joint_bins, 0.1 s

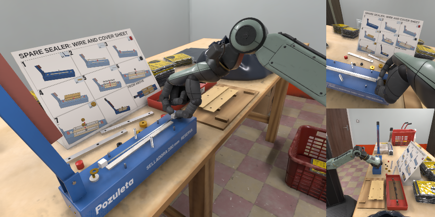R joints -65 5 112 17 -75 17, 211 528 72, -36 25 -90, 52 86 3, 0, tips 22 41 129, 25 67 131, 8 54 76, -14 52 67. Torso joints 632. Base. Camera -239 406 352, 83 28 -48, 27 -96 -9

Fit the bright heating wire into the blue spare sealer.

127 128 128 125 128 127 0 128 128 128 128 128 128 128 128 128 128 128 128 128 128 128 128
